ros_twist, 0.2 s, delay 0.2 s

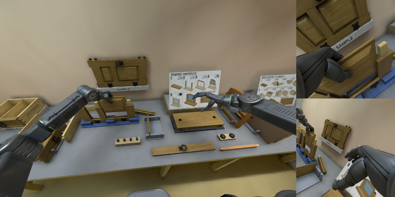R 499 -330 305, 17 55 -82, 82 39 42, 71, tips 13 -2 105, 18 81 105, 3 81 105, -11 81 102, -23 80 90. L 638 195 235, 3 -25 -97, -100 8 -5, 8, tips 13 -27 104, 19 -48 106, 3 -47 106, -11 -46 102, -24 -45 92. Base. Head -5 43. Camera 137 -8 715, 73 -7 -68, -9 -100 0

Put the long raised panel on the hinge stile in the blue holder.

right_twist: {linear: {x: 0.000, y: 0.000, z: 0.000}, angular: {x: 0.00, y: 0.00, z: 0.00}}
right_gripper: {position: 0.071}
right_thumb: {thumb_x: 0.000, thumb_y: 0.000, thumb_z: 0.000}
right_index: {index_x: 0.000, index_y: 0.000, index_z: 0.000}
right_middle: {middle_x: 0.000, middle_y: 0.000, middle_z: 0.000}
right_ring: {ring_x: 0.000, ring_y: 0.000, ring_z: 0.000}
right_little: {little_x: 0.000, little_y: 0.000, little_z: 0.000}
left_twist: {linear: {x: 0.001, y: -0.001, z: -0.110}, angular: {x: 0.00, y: 0.00, z: 0.00}}
left_gripper: {position: 0.000}
left_thumb: {thumb_x: -0.003, thumb_y: 0.011, thumb_z: 0.004}
left_index: {index_x: -0.001, index_y: -0.005, index_z: 0.003}
left_middle: {middle_x: 0.000, middle_y: 0.000, middle_z: 0.000}
left_ring: {ring_x: 0.000, ring_y: 0.000, ring_z: 0.000}
left_little: {little_x: 0.006, little_y: 0.003, little_z: 0.001}
cmd_vel: {linear: {x: 0.000, y: 0.000}, angular: {z: 0.00}}
head: {pan: 0.00, tilt: 0.00}
